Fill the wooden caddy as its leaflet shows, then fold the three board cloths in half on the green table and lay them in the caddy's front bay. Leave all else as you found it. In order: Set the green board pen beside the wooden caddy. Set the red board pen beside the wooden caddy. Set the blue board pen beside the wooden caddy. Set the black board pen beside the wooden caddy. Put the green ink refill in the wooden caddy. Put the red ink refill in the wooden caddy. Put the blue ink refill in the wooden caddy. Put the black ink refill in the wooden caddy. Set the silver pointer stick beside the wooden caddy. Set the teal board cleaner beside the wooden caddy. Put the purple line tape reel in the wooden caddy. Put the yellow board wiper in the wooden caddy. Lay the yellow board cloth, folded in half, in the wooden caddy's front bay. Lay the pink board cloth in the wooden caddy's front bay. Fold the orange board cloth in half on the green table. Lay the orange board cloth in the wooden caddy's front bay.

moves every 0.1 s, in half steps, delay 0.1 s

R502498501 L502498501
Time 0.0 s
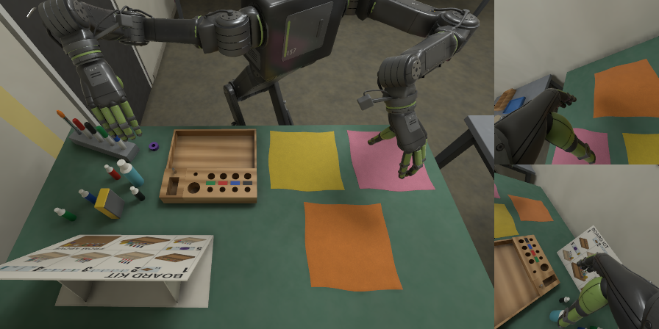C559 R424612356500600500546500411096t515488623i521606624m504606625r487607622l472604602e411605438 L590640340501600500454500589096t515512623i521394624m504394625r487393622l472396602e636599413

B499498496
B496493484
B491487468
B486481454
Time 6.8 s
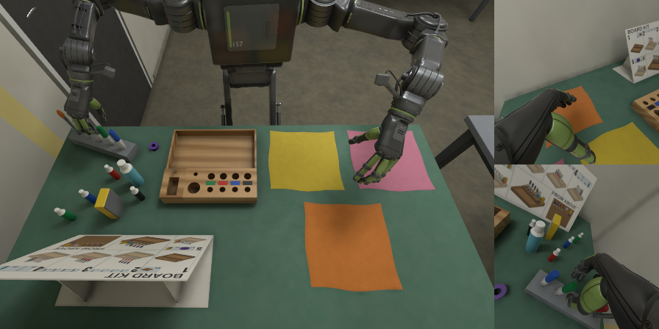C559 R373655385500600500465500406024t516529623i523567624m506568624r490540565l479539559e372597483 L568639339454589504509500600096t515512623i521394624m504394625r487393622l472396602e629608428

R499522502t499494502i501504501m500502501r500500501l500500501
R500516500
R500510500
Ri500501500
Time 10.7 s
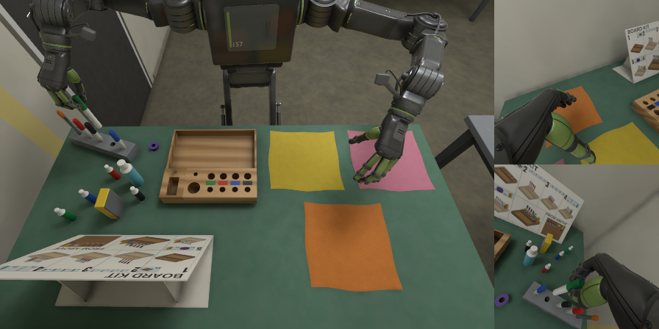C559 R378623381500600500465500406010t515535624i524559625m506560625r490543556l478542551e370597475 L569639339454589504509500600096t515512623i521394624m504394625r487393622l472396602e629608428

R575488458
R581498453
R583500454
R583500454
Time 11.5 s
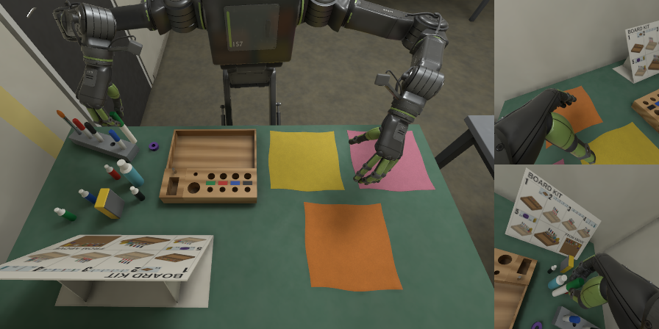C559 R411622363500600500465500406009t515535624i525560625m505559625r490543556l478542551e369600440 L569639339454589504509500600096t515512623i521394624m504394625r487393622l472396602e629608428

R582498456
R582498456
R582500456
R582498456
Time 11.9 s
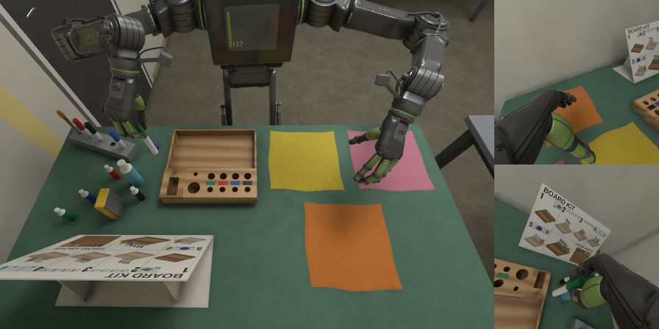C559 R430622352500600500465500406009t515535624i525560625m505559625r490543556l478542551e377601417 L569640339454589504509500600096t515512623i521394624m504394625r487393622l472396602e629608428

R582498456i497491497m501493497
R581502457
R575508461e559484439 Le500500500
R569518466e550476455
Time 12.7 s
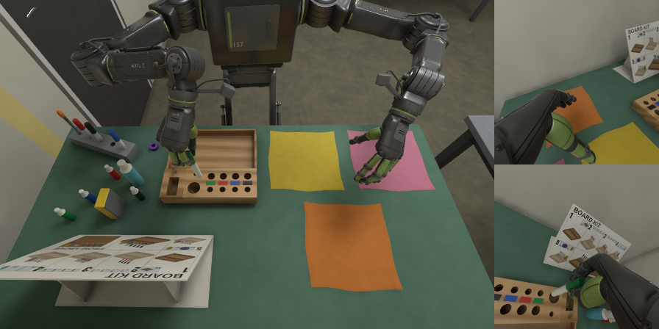C559 R461631336500600500465500406009t515535624i524560625m506559625r490543556l478542551e400600390 L569639339454589504509500600096t515512623i521394624m504394625r487393622l472396602e629608428

R521556498
R512546501
R506530502
R502514504
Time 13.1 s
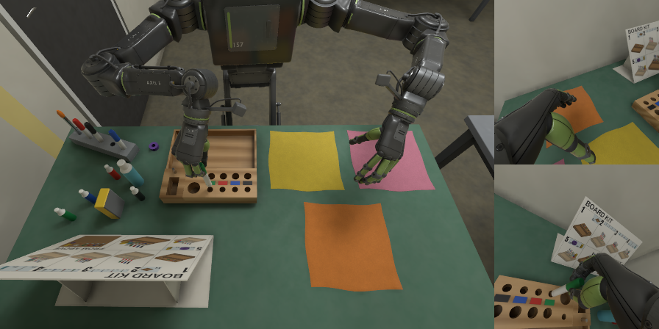C559 R466643335500600500465500406009t515535624i524560625m506559625r490543556l478542551e404606388 L569640339454589504509500600096t515512623i521394624m504394625r487393622l472396602e629608428

hold
R499498502
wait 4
R496498502
R495498504
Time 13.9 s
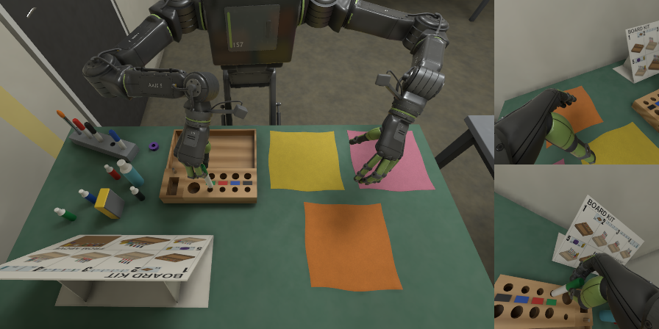C559 R466644335500600500465500406009t515535624i524560625m506559625r490543556l478542551e404607388 L569640339454589504509500600096t515512623i521394624m504394625r487393622l472396602e629608428

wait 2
R499498502
hold
R499502502499500502500
R500506503498500503500
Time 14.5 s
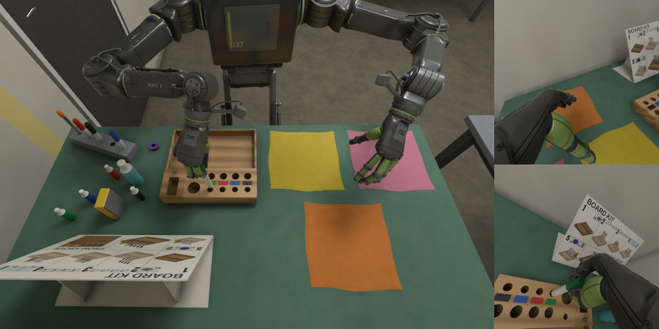C559 R466644336500600500465500406009t515535624i524560625m506559625r490543556l478542551e404607388 L569640339454589504509500600096t515512623i521394624m504394625r487393622l472396602e629608428

R502512504498500503500
R500516503496500505500
R499514504495500504500
R499510504496500502500
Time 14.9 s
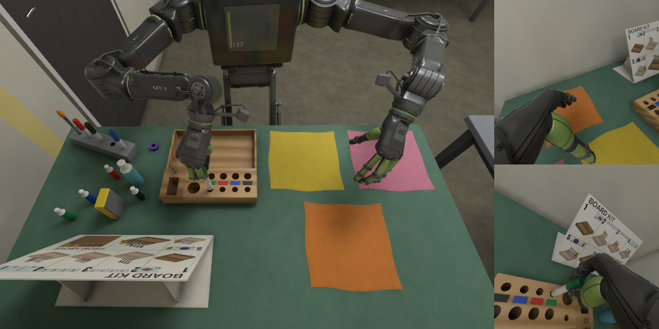C559 R466648336497600497465496406009t515535624i524560625m506559625r490543556l478542551e405609388 L569640339454589504509500600096t515512623i521394624m504394625r487393622l472396602e629608428

hold
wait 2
R497498500
R497500500t502515495i498490497
R496504502e500494500
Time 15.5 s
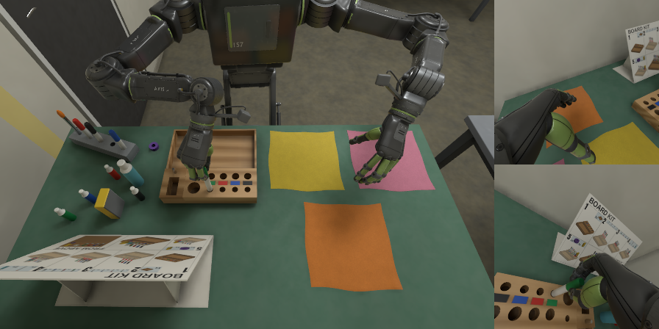C559 R466648336496600496465495406009t515535624i524560625m506559625r490543556l478542551e405609388 L569640339454589504509500600096t515512623i521394624m504394625r487393622l472396602e629608428

R498506503
R499508502
R499514502
R499518502
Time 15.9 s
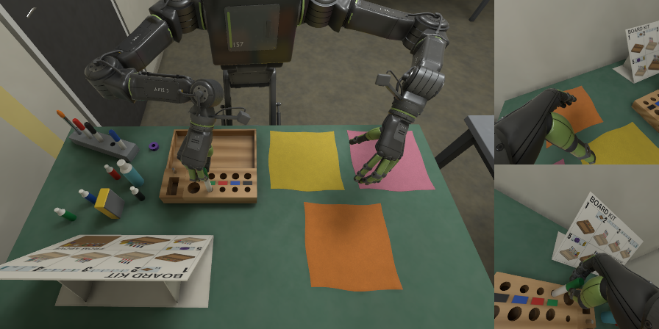C559 R466650336496600496465495406009t516535624i524560625m506559625r490543556l478542551e404610388 L569640339454589504509500600096t515512623i521394624m504394625r487393622l472396602e629608428

R498520503
R498522503
R499522502
R499520502
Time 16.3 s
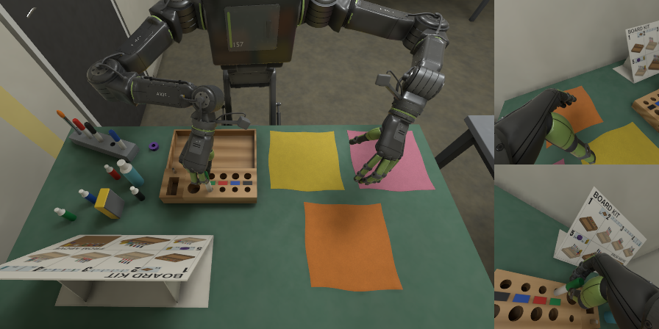C559 R466655336496600496465495406009t516535624i524560625m506559625r490543556l478542551e404612388 L569640339454589504509500600096t515512623i521394624m504394625r487393622l472396602e629608428

R499516502
R498510503
R498504503
R499500502
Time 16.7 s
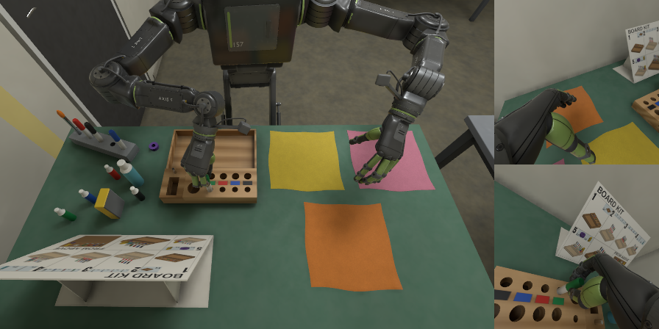C559 R466659336496600496465495406009t516535624i524560625m506559625r490543556l478542551e404614389 L569640339454589504509500600096t515512623i521394624m504394625r487393622l472396602e629608428

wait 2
Rt501514495m499492496
Rt500511497i499492497m500494497
Rt500504499i500497499m500498499
Rt500499500i500501500m501501500
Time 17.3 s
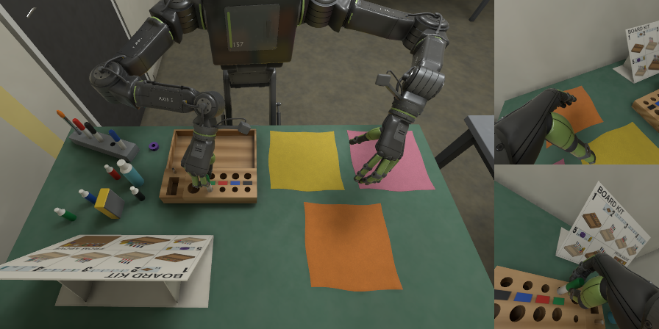C559 R466659336496600496465495406010t515535624i525560625m506559625r490543556l478542551e405614389 L569640339454589504509500600096t515512623i521394624m504394625r487393622l472396602e629608428

Rt500497500i500504500m500504500
Rt500495500i500505500m500505500
R497500500t500487500i499512500m500513500r500498504l501498502
Rt500489500i499510500r500499504l501498505
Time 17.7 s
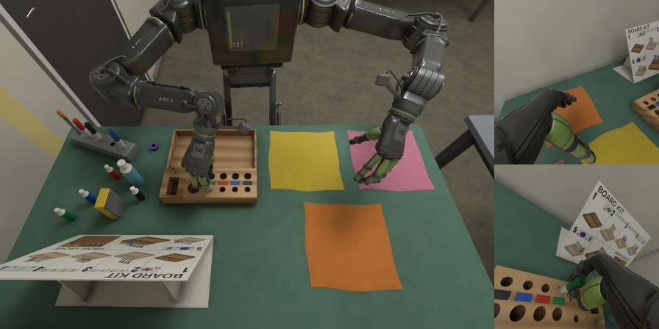C559 R466659336496600496465495406019t515530624i525565625m506564625r490543556l478542551e405614389 L569640339454589504509500600096t515512623i521394624m504394625r487393622l472396602e629608428

Rt500493500i499506500m500507500r500498507l500499504
Rl500499502
Rr500499505l500500502
Rm500499500r500500502
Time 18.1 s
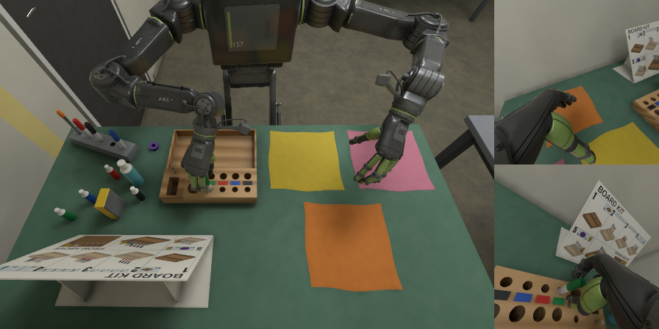C559 R466659336496600496465495406037t515521624i524573625m506573625r490540563l478539556e404614389 L569640339454589504509500600096t515512623i521394624m504394625r487393622l472396602e629608428

Rr500500502l501500502
hold
Rl501500502
hold
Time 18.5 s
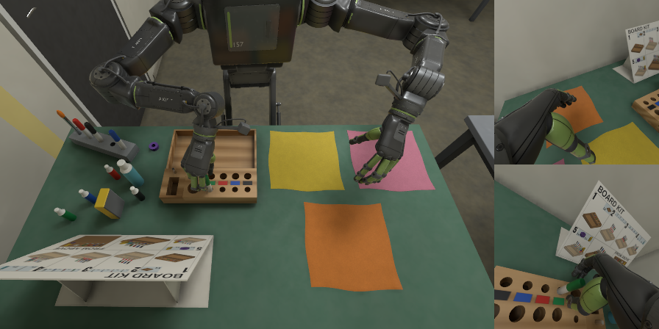C559 R466659336496600496465495406036t515521624i524573625m506572625r490540566l479539558e404614389 L569640339454589504509500600096t515512623i521394624m504394625r487393622l472396602e629608428

hold
R498492503l500500501
R498482503
R499466502
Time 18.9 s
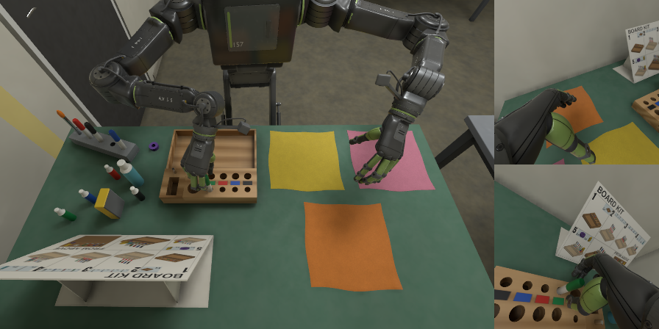C559 R466658336496600496465495406036t515521624i524573625m506572625r490540566l479539559e404614389 L569640339454589504509500600096t515512623i521394624m504394625r487393622l472396602e629608428

R499454502
R498444503
R495438504e497466498
R484440508
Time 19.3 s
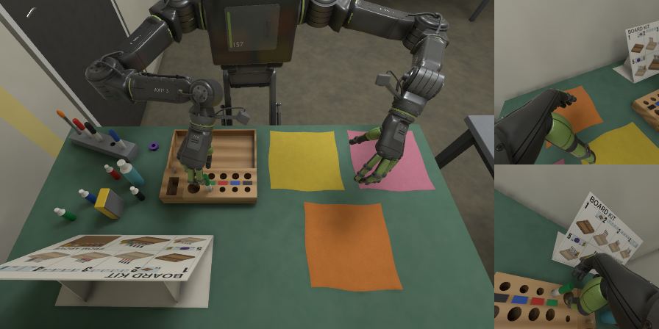C559 R466648336496600496465495406036t515521624i524573625m506572625r490540566l478539559e404610388 L569640339454589504509500600096t515512623i521394624m504394625r487393622l472396602e629608428

R471446516
R458464524500494500500
R446480527500486500500
R430490535500484500500
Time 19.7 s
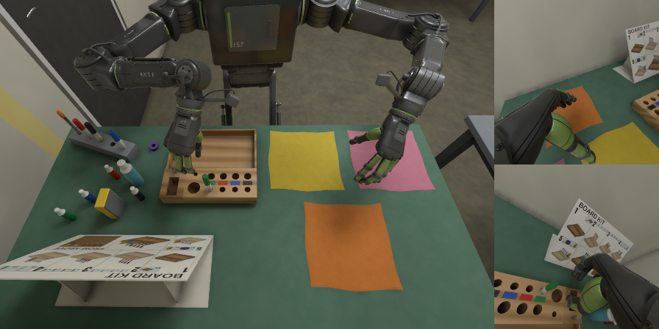C559 R459638339496600496468495405036t515521624i524573625m506572625r490540566l478539559e399604391 L569640339454589504509500600096t515512623i521394624m504394625r487393622l472396602e629608428

R419496543501484498500
R415498545501484498500
R414498544500484500500e431492598
R414498544500484500500e436488609
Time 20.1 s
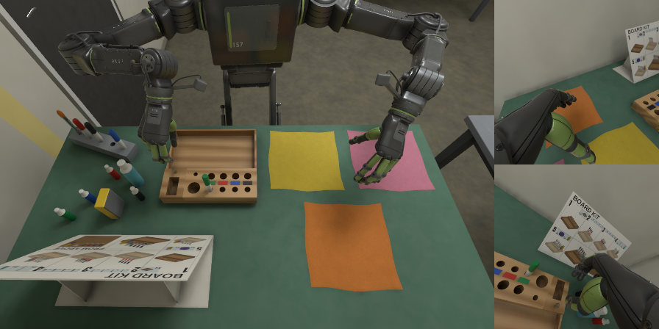C559 R441638348497600496480495402036t515521624i524573625m506572625r490540566l478539559e383604408 L569639339454589504509500600096t515512623i521394624m504394625r487393622l472396602e629608428

R415498545501484498500
R415498545501484498500
R415498545500484500500
R415496545500484500500
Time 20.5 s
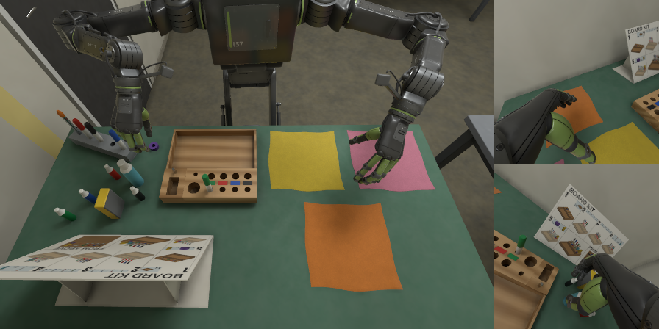C559 R420637358498600495494495400036t515521624i524573625m506572625r490540566l478539559e369602439 L569640339454589504509500600096t515512623i521394624m504394625r487393622l472396602e629608428

R415496545500484500500
R415496542500486500500
R417498543500486500500
R417498543501484498500e508494587
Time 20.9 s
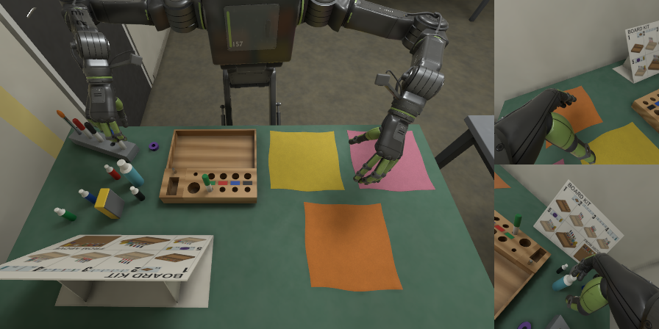C559 R401637367498600495505495400036t515521624i524573625m506572625r490540566l478539559e367598462 L569639339454589504509500600096t515512623i521394624m504394625r487393622l472396602e629608428

R415498545500484500500e513498574
R417496543500484500500e514500559
R417496543500482500500
R417498543500482500500
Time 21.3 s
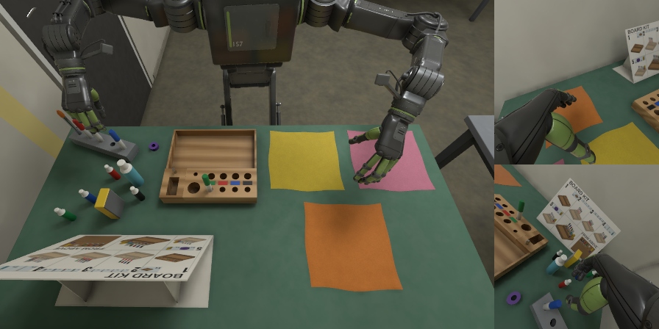C559 R385637376500600495516495401036t515521624i524573625m506572625r490540566l478539559e369598474 L569639339454589504509500600096t515512623i521394624m504394625r487393622l472396602e629608428

R417498543500484500500
R417498543502484501500
R418496542500482503500
R429498537499480502500
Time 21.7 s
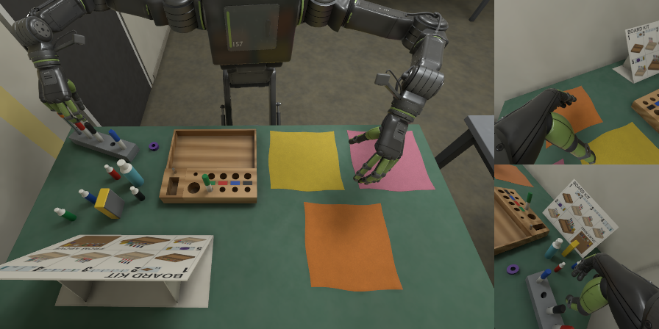C559 R366637385500600495528496404036t515521624i524573625m506572625r490540566l478539559e372599482 L569639339454589504509500600096t515512623i521394624m504394625r487393622l472396602e629608428

R440502531500480500500
R447510526502488501500e496510492
R452520525e496510495
R467532518
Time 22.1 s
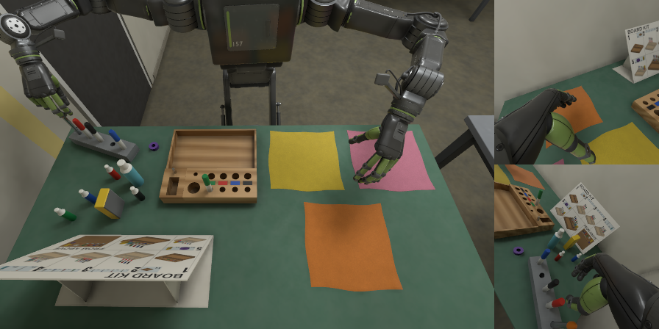C559 R352639391501600495539495408036t515521624i524573625m506572625r490540566l478539559e371601481 L568639339454589504509500600096t515512623i521394624m504394625r487393622l472396602e629608428

R482538511
R494530505
R499518502
hold
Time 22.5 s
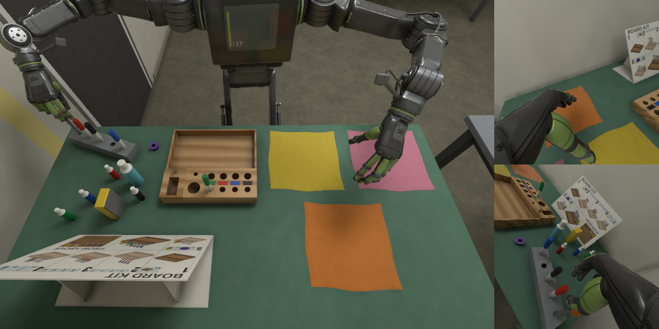C559 R348646394500600496538496408036t515521624i524573625m506572625r490540566l478539559e372602482 L568639339455589504509500600096t515512623i521394624m504394625r487393622l472396602e629608428

R503500500
hold
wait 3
R503498500
R506498499
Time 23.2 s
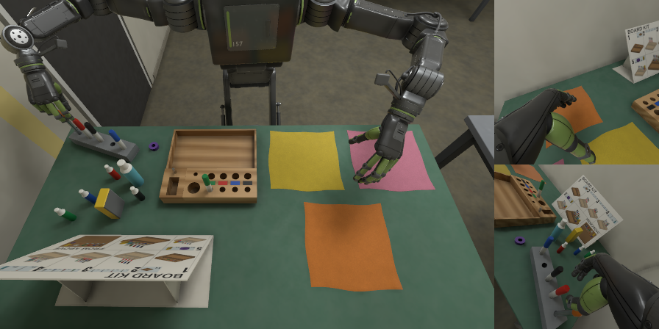C559 R348647394500600496538496408036t515521624i524573625m506572625r490540566l478539559e372602482 L568639339455589504509500600096t515512623i521394624m504394625r487393622l472396602e629608428

R504498501500498500500
hold
hold
hold
R503502500t500503500i500499500
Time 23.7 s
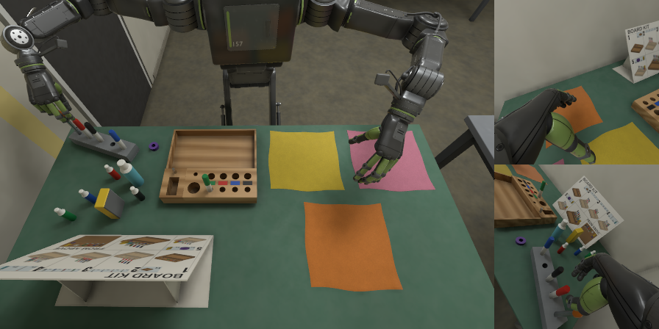C559 R349647394500600496539496408036t515521624i524573625m506572625r490540566l478539559e372602481 L568639339455589504509500600096t515512623i521394624m504394625r487393622l472396602e629608428

R503508500t501508499i500496500m500497500r500500499l501500499
R502516501t500503500i500498500m500499500r500501500l501500500
R500524503t500508498i500495499m500496499r500501498l500500499
R500532503t500501500i500499500m500499500r500500501l500500501
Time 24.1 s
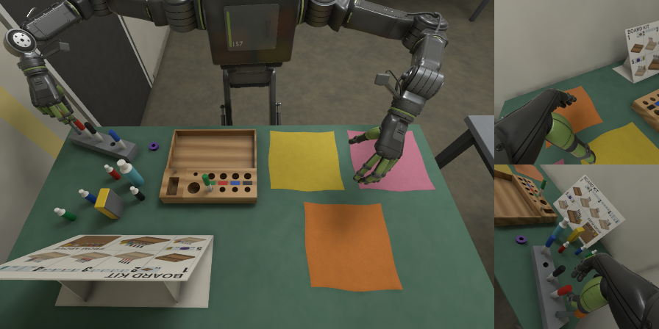C559 R349650394500600496539496408029t515526624i524570625m506570625r490540566l479539559e372602481 L568639339454589504509500600096t515512623i521394624m504394625r487393622l472396602e629608428

R502536501t500497501
R502536501m500501501
R502530501
R502520501t500499500
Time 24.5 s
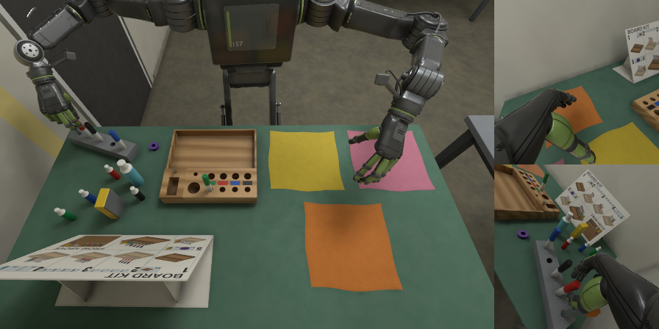C559 R348658394500600496539496408029t515525625i524569625m506570625r490540566l479539560e372603481 L568639339455589504509500600096t515512623i521394624m504394625r487393622l472396602e629608428

R502510501
R502502501
hold
hold
Rt500506500i500495500m500495500
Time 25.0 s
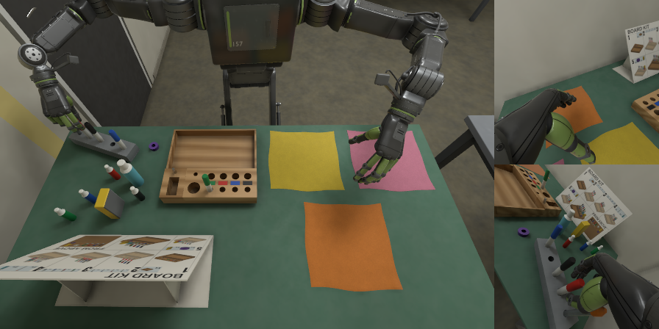C559 R349660394500600496539496408030t515524625i524569625m506570625r490540566l479539560e371603481 L568639339455589504509500600096t515512623i521394624m504394625r487393622l472396602e629608428

hold
Ri500495500m500495500
Rt500505500i500495500m500495500
Rt500504500i500495500m500495500
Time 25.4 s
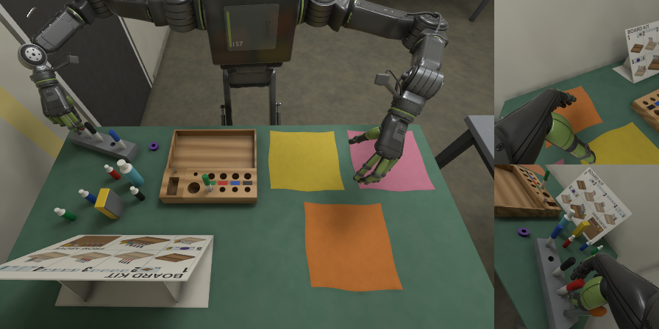C559 R349660394500600496539496408018t515531625i524563625m506564625r490540566l479539560e371603481 L568639339455589504509500600096t515512623i521394624m504394625r487393622l472396602e629608428

Rt500505500i500495500m500495500
Rt499500500i500495500m500499500
hold
Rt500508498i499497499m500496499r500500499l500500499
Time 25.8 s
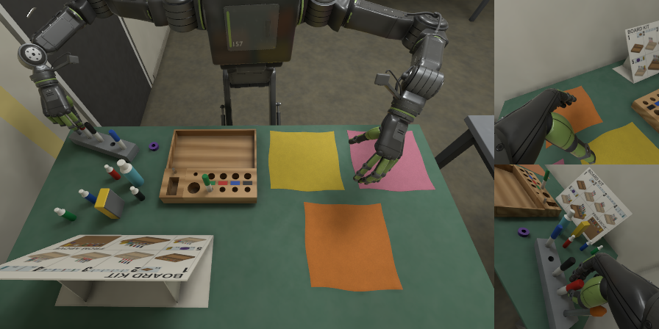C559 R349660394500600496539496408013t515531625i524559626m506561626r490540566l479539560e371603481 L569639339454589504509500600096t515512623i521394624m504394625r487393622l472396602e629608428

Rt502516495i499496498m500493497r500500497l500500497
Rl501500497
Ri499494498m500493497r500500497
Rr500500497l501501498
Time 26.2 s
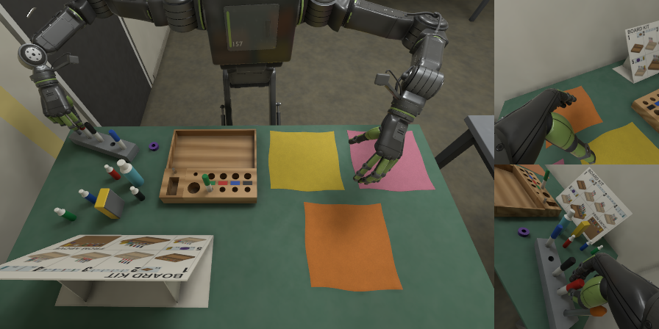C559 R349660394500600496539496408010t515534624i524559626m507561626r490540563l479539557e371603481 L568639339455589504509500600096t515512623i521394624m504394625r487393622l472396602e629608428

Rl501500498
Rr500500497l500500498
Rr500500497l500500498
hold
R502494501r500501497l500501498
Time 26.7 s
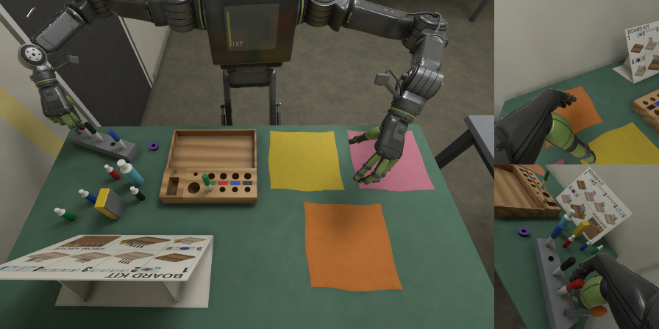C559 R349660394500600496539496408010t515534624i524559626m507561626r490540559l479540554e371603481 L568639339455589504509500600096t515512623i521394624m504394625r487393622l472396602e629608428

R502488501
R502474501
R503458500r500501499l500501498
R503446500
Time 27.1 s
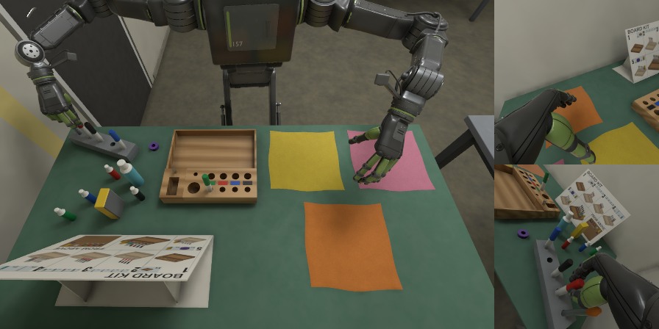C559 R348657394500600496539496408010t515534624i524559626m507561626r490541557l478541552e372603482 L568639339455589504509500600096t515512623i521394624m504394625r487393622l472396602e629608428

R503436500
R500432500m499492497r499501499
R500430500
R503430500
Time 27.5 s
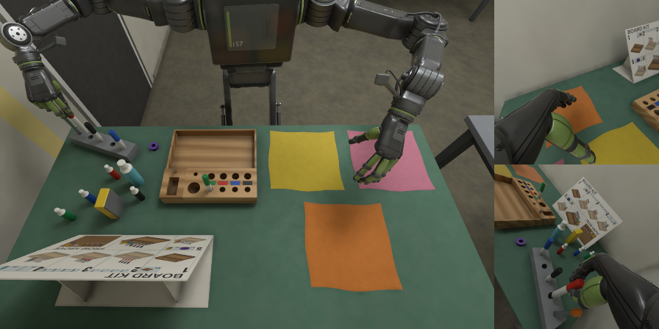C559 R348643394500600496539496408010t515534624i524559626m506560626r490542556l478542551e372601482 L568639339455589504509500600096t515512623i521394624m504394625r487393622l472396602e629608428

R503432500
R506432499e495500486
R514434495
R527442487500502500500
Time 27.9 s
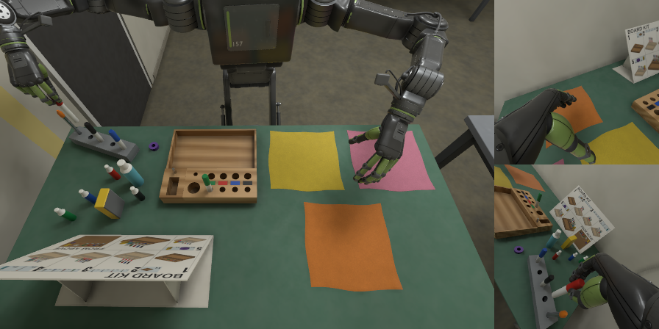C559 R350626393500600495539496408010t515534624i524559626m506560626r490542556l478542551e371600479 L568639339455589504509500600096t515512623i521394624m504394625r487393622l472396602e629608428

R545456479500504500500
R566472471500506500500
R581486463500508500500
R589494459500510500500
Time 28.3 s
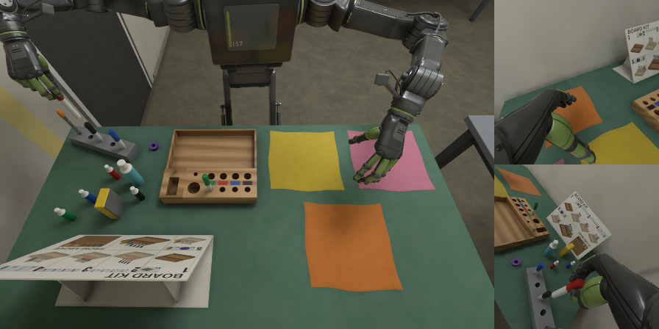C559 R360620388500600496536496407010t515534624i524559626m506560626r490542556l478542551e370599478 L568639339455589504509500600096t515512623i521394624m504394625r487393622l472396602e629608428

R592498458500510500500
R591500460500510500500
R591500460498510499500
R589498459498508499500
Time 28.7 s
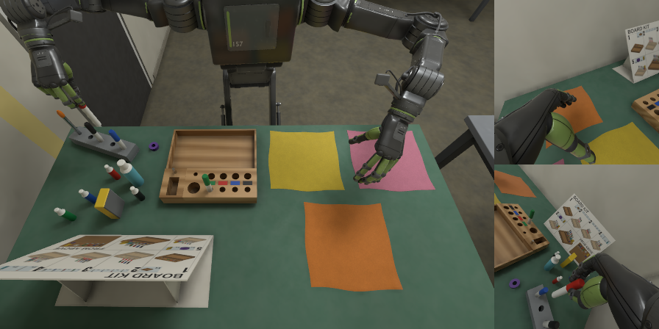C559 R383620378499600496528496404010t515534624i524559626m506560626r490542556l478542551e369597473 L569639339455589504509500600096t515512623i521394624m504394625r487393622l472396602e629608428

R589498459500508500500
R589498459500508500500
R591498460498510499500
R591498460498510499500t502512497r500501500
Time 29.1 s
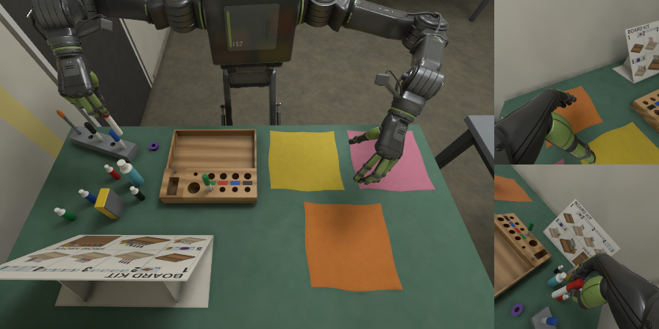C559 R400620370499600496523496403010t515534624i524559626m506560626r490542556l478542551e368597463 L569639339455589504509500600096t515512623i521394624m504394625r487393622l472396602e629608428

R589498459500508500500i498493498
R589498459500508500500
R588498460500510500500t501513496m500494497e516508393 Le502500501
R588498460498510499500
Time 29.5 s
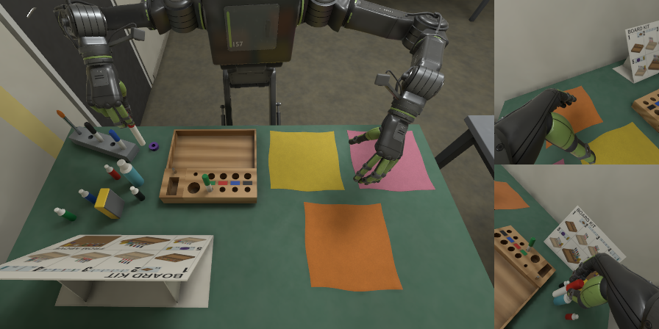C559 R420620360499600496516496401010t516533625i523558626m506559625r490543556l478542551e368600442 L569639339455589504509500600096t515512623i521394624m504394625r487393622l472396602e629608428

R590498461498508499500
R590500461500508500500
R588498460500510500500
R588498460500510500500
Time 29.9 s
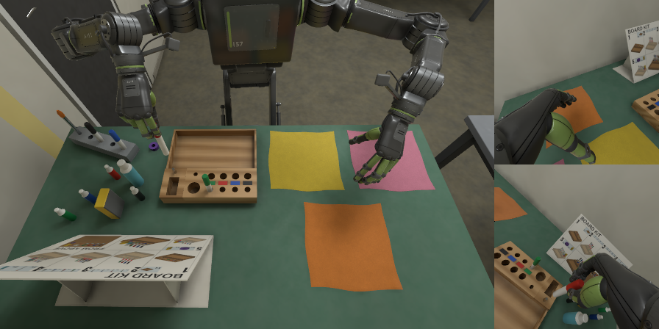C559 R443620350499600496508496400010t516534625i523559626m506560625r490543556l478542551e379601413 L569640339454589504509500600096t515512623i521394624m504394625r487393622l472396602e629608428

R588498460500508500500
R588498460499510502500t499513496e574490415
R587502462499514502500e578486423
R578510468498512499500
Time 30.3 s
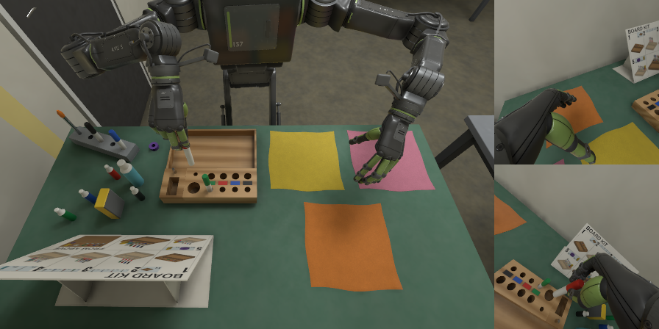C559 R462621341498600496499496400010t515534625i523558626m506560625r490543556l478542551e396599394 L569639339454589504509500600096t515512623i521394624m504394625r487393622l472396602e629608428

R564522473498506499500
R548538478
R536552484
R523562489
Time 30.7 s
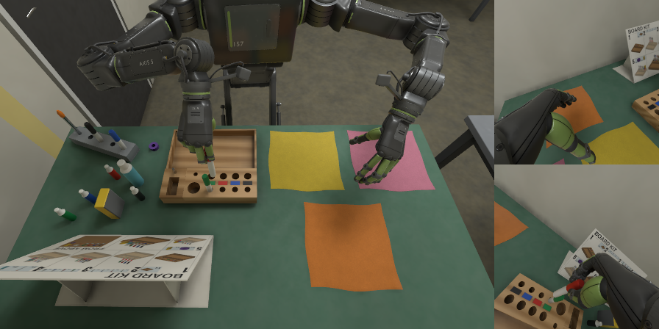C559 R475629336498600496497496400010t515534625i523558626m506560625r490543556l478542551e406603387 L569640339454589504509500600096t515512623i521394624m504394625r487393622l472396602e629608428

R511566495
R502564501
R498558503e496524505
R498544503
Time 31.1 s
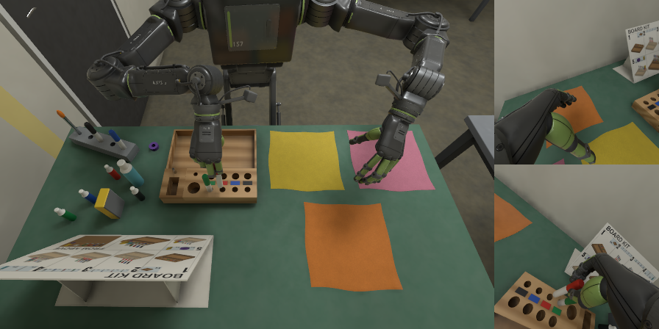C559 R476642335498600496497496400010t515534625i523558626m506560625r490543556l478542551e406609387 L569640339454589504509500600096t515512623i521394624m504394625r487393622l472396602e629608428

R499528502
R499514502
hold
hold
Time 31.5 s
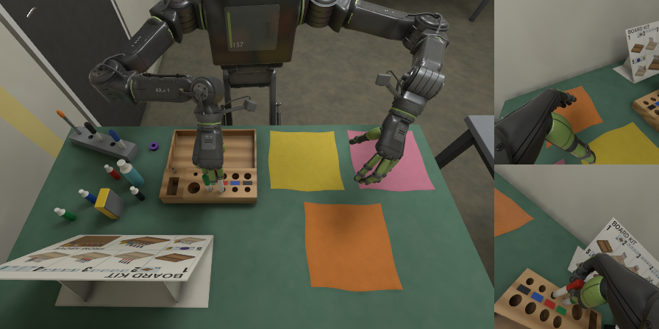C559 R476648335498600495497495400010t515534625i523558626m506560625r490543556l478542551e406612388 L569640339454589504509500600096t515512623i521394624m504394625r487393622l472396602e629608428

hold
hold
hold
R495498504
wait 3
R498498503501502498500
